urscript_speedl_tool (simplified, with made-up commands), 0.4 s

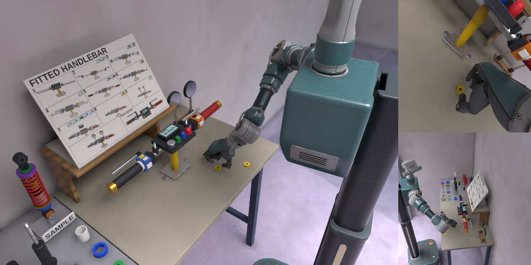R 43 902 927, 0 100 0, -88 0 47, 21, tips 16 22 106, 17 72 107, 6 44 74, -10 40 66, -21 39 60. Base. Camera 924, -2 62 78, 100 3 0

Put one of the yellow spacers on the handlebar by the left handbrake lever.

speedl(in_tool([-0.001, 0.000, 0.053, 0.00, 0.00, 0.00]), a=5)
rq_move(200)
set_thumb([0.000, 0.000, 0.000])
set_index([0.000, 0.000, 0.000])
set_middle([0.000, 0.000, 0.000])
set_ring([0.000, 0.000, 0.000])
set_little([0.000, 0.000, 0.000])
set_base([0.000, 0.000, 0.000])
